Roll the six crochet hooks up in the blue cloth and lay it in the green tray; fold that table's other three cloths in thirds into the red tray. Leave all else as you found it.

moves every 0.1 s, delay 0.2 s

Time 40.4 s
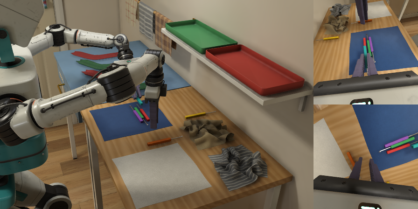C530 R501684526501600500505500600026e477606454 L483683576529568433408500460010e389633631

R507500486499484500500 L507501478e510496494
R506503488500487500500 L505502485
R505507490500490500500 L503503490
R504510492500492500500 L502505493
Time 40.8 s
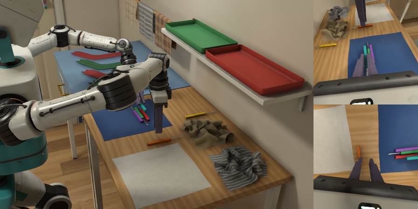C530 R504684519500600500479500598026e478608449 L486684565529568433408500460010e394632628

R503512493500492500500 L502506494
R503512493500492500500 L502506495
R503510495500493500500 L501505496
R502509498500496500500 L501504498
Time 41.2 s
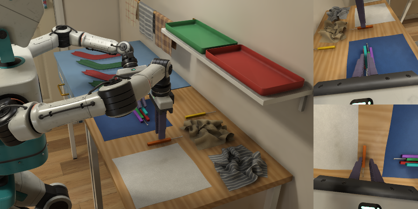C530 R506689516500600500466500594026e479611446 L487686562529568433408500460010e396633627

R500508499 L500504500
R500506500 L500504500
R500504500500500500494 L500503500
L500503500
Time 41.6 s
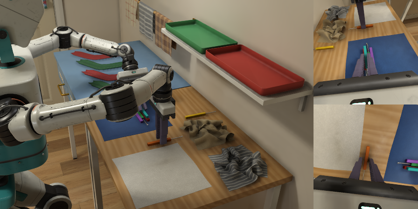C530 R506693515500600500461500592026e479613445 L488688561530568433408500460010e396634627

R500501500 L500503500
hold
R500500500500500500494
hold
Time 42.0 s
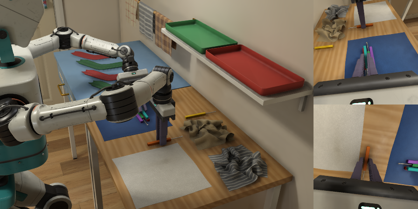C530 R506694515500600500461500592020e479613446 L488689561530568433409500460010e396634627

R500500500500500500495
hold
R500500500500500500496
hold
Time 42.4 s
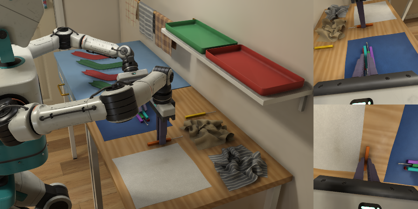C530 R506694515500600500461500592010e479613446 L488689561530568433409500460010e396634627

hold
R500494499 L501500501
R500487498e497491499 L502500501500500500508
R501484497 L502500501
R501486496499501500500
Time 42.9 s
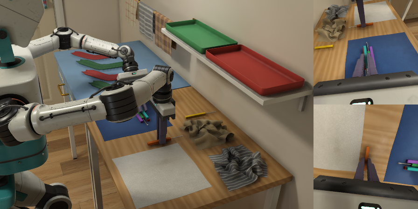C530 R506691514500600500461500592010e479612445 L488689561530568433408500460010e396634627

R501491494500507500500
R501496493500514500500
R502498493500517500500
R502498492500517500500 L500499500500500500509
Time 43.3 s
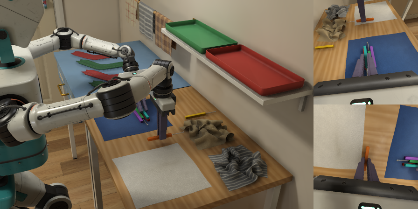C530 R507687512500600500472500596010e478609443 L488689561530568433408500460010e396634627

R502498491500516500500 L499494502
R501498491500516500500 L499488503
R501498491499517500500 L499485504
R502499491499517500500 L500486504500499500500
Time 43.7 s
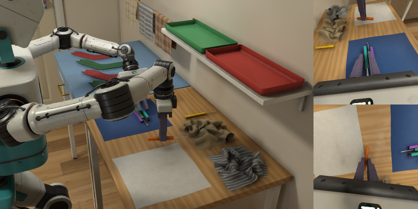C530 R508686508501600500497500600010e477608440 L488686562530568433408500460019e396633627

R502499490500516500500e497495493 L504492502500493500500
R502499490500516500500 L508498500501487501503
R501498490500517500500 L511500499501485501500
R502499490500517500500 L512500499500484500500e498485500
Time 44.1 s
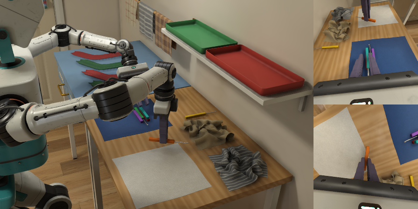C530 R509685504501600500523500597010e476607437 L490683563536569437413500450019e394630628

R502499490500516500500 L513500499500484500500
R501499490500516501500 L514500499500484500500
R502499490500516500500 L516501498500484500500
R502499490500517500500 L517500497500484500500
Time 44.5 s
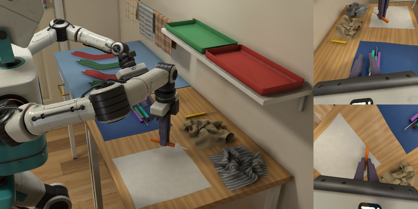C530 R509685500500600500547500588010e475606434 L496683563550569448428500431022e394623627

R502499491500517500500 L518499498500484501500
R502499492500516500500 L518500498500484501503
R501499492500516500500e497496495 L519501498500484500500
R501499492500517500500e496495495 L519500498500484500500e518471472
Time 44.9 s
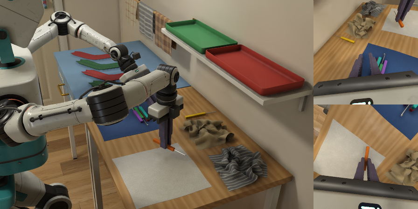C530 R510684496500600500568500573010e474606431 L504683562560570461447499415022e400613621

R501499493500517500500e497497496 L520500499501484501500e518479473
R501500494500516500500e498498496 L521500499501484501500e518489475
R501500495500516500500 L521500499500484500500e517498480
R501499496500515500500 L521500499500483500500e517505483
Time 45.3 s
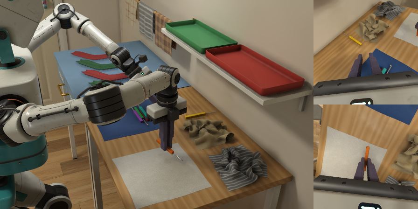C530 R511684492500600500585500553010e473604429 L512683561567570477468500405025e408604610

R500499498500509500500 L521500498500483500500
R500500499500503500500 L521500498500484500500
L521500499500484500503
L520500499500484500500
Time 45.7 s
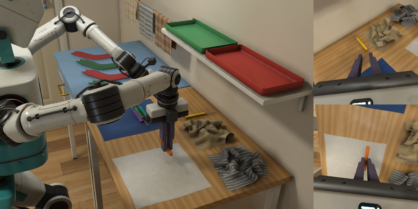C530 R511684491500600500592500540010e472604428 L522683560571571494492500400025e416606601

L519500500500484500500
L519501500500485500500
L520504501500488500500
L522506502501491500500
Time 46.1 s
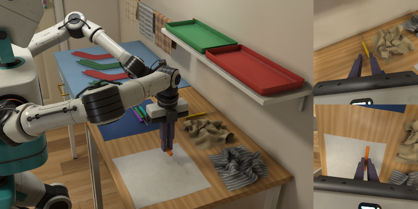C530 R511684491500600500592500540010e472604428 L531684560570571511516500401028e424609589

L522508503501492500500
L522509503500492499500
L520508503500492499500
L515506502500493499500e509524479
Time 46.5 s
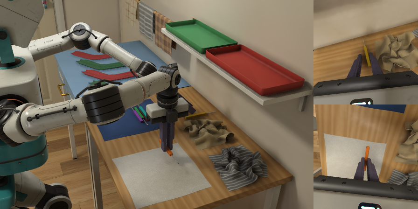C530 R511684491500600500591500540010e472604428 L540687562567571521530500405028e430618578

L508503501500496499500
hold
L501499501501500500500
hold
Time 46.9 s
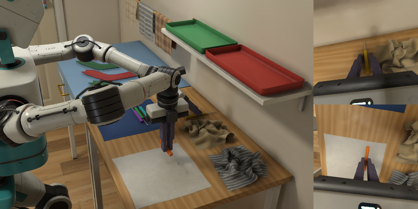C530 R511684491500600500591500540010e472604428 L544689562566571525536500407028e432625572

L500501499500500500500
hold
hold
L500502501
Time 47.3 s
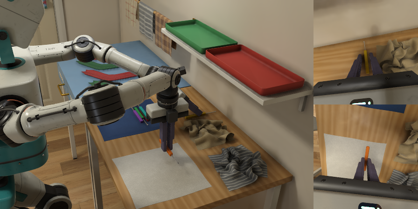C530 R511684491500600500591500540010e472604428 L544689562566571526536500407028e432625572

L501504501
L501506500
L501506500
L501505500500500499500
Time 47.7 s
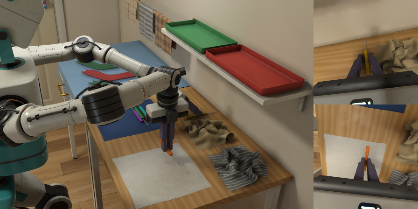C530 R511684491500600500591500540010e472604428 L545690562566571526536500407028e432626572

L501504500
L500503500
L500501500
hold
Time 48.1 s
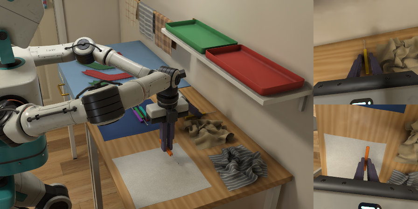C530 R511684491500600500591500540010e472604428 L545692563566570526536500407028e432627572

L500500500500500500494
hold
hold
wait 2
L500500500500500500494
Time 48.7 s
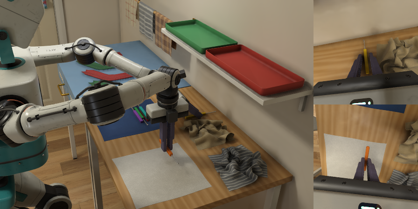C530 R511684491500600500591500540010e472604428 L545692563566570526536500407022e432627572

hold
L500500500500500500494
hold
L500500500500500500496
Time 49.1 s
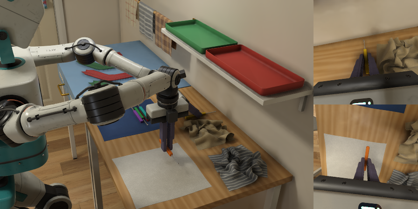C530 R511684491500600500591500540010e472604428 L545692563566570526536500407011e432627572

hold
L500500500500500500497
L500500500500500500497
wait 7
L497493500
L494486499
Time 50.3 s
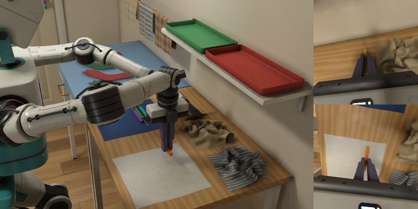C530 R511684491500600500591500540010e472604428 L545692563566570526536500407010e432627572

L492482499
L490483499500501500500
L487487500500506500500
L483492501500512501500
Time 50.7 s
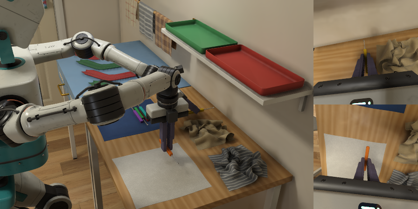C530 R511684491500600500591500540010e472604428 L542685562567570525536500407010e431620576

L479494501499516501500
L477495501499516501500
L475496501500516500500
L475496500500516500500
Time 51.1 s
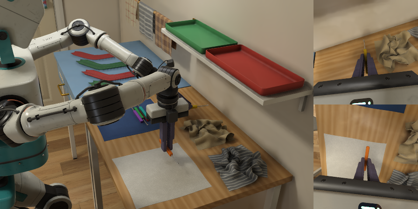C530 R511684491500600500591500540010e472604428 L533682562570571511515500401010e423612591

L474496501500516501500
L474497501499516501500
L476498501499516501500e479496527
L477498501500516501500e480497523
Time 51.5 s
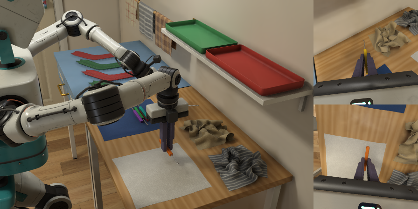C530 R511684491500600500591500540010e472604428 L521680562571570493491500400010e414609606

L478499500500516500500e482502521
L479501499500515500500
L480501499500514500500
L480501499500515501500
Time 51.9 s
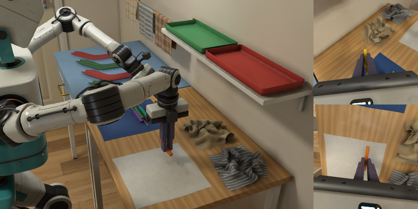C530 R511684491500600500591500540010e472604428 L511680562567570477467500405010e405609615

L480502499500515501500
L480501499500515500500
L479501499500515500500
L480501499500515500500
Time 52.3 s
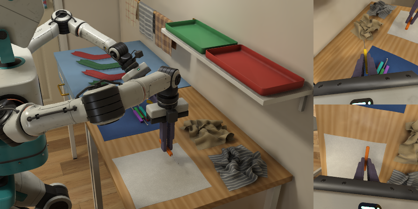C530 R511684491500600500591500540010e472604428 L502680562560571463447500415010e398616623

L481501498500515500500
L481501498500515500500
L482501499500516500500
L483501499500516500500
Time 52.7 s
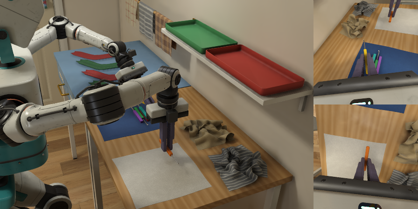C530 R511684491500600500591500540010e472604428 L494681561550571450430500429010e393623628

L484501499500515500500
L486501498500515500500
L487502498500515500500
L489502498500514500500
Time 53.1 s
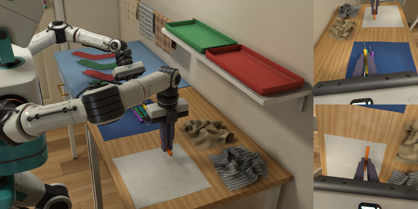C530 R511684491500600500591500540010e472604428 L486681560537570440415500448010e392629629

L492504499500508500500
L495506499
L497507499
L497509499
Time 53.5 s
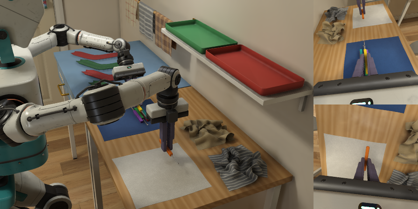C530 R511684491500600500591500540010e472604428 L483683560529570435409500459010e392632629

L497508499
L498506499
hold
L500501500
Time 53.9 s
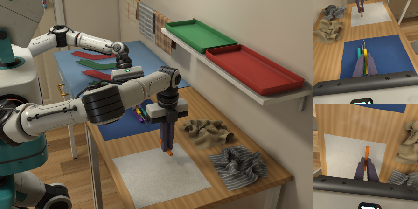C530 R511684491500600500591500540010e472604428 L482686559529570435409500459010e392633629

hold
hold
L500502500
L500504500
L500505500
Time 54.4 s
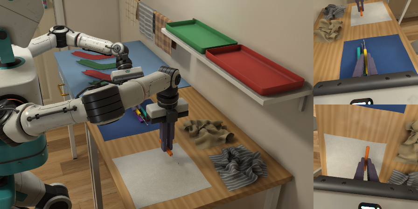C530 R511684491500600500591500540010e472604428 L482686559529570435409500459010e392633629

L500505500
L500505501
L500504501500500500506
L500502500
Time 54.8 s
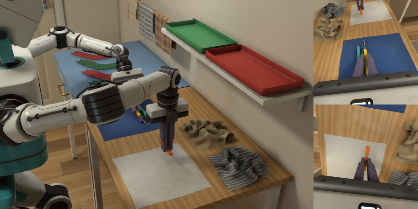C530 R511684491500600500591500540010e472604428 L482689559529570435409500459010e392634629

hold
hold
hold
L500500500
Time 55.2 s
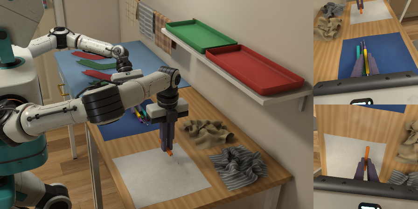C530 R511684491500600500591500540010e472604428 L482689559529570435409500459016e392635629

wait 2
L500499501
L499493502
L498487505500500500503e498491501
L497484506
L497485509501500501505
L498491516503501502500
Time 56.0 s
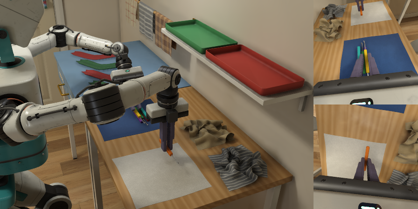C530 R511684491500600500591500540010e473603428 L481684561529570435409500459016e390632630

L499496523505501502507
L500498530507500503500
R500500502 L500499535507500503503
R497500509 L501499538507500503500
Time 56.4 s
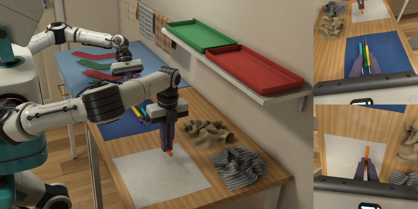C530 R511684491500600500591500540010e473603428 L480682571526576440409500459023e390629630

R493500518 L502499540508500503500
R491499526 L502500540508500503500
R489499531 L502500539507501503505
R487499535 L503500537507501503500
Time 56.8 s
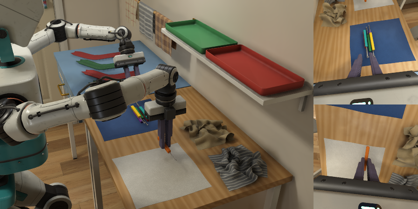C530 R508684498500600499591500540010e474603433 L480681588523583449409500460026e390626630

R486499538 L502499533508500503503e509490494
R485499542 L501500528508500503500
R484499543e500497536 L501499522507500503500
R484499544e498497537 L501500512
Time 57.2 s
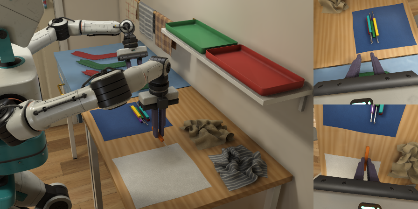C530 R502683515500600499591500540010e475602447 L481681603518589458408500460034e394623627

R485499545501500500500e497499538
R484499544 L500500500501500500500
R485499542
R485499540
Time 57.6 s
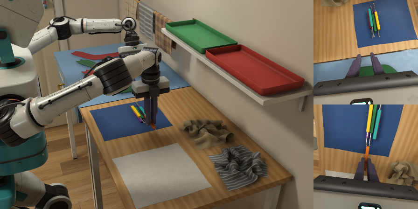C530 R495683535500600499592500540010e474601464 L481681606516591461408500461034e395622626

R487499538
R488499534
R490500529
R493502522
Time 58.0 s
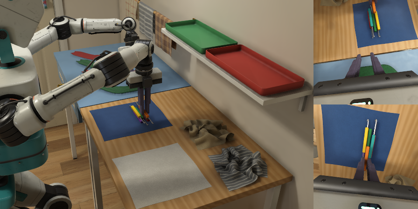C530 R488683551500600499591500540010e470604480 L481681606516591461408500461034e395622626

R495503516
R496504513
R496505511
R497506509
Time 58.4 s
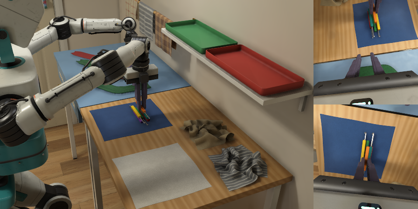C530 R485684559500600500591500540010e467607487 L481681606516591461408500461034e395622626

R498505508
R499505504
R500505501
R500505500
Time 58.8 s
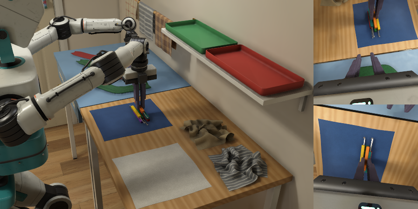C530 R484686563500600500591500540010e466609490 L481681606516591461408500461034e395622626

R500505500
R500504500
R500503500
hold
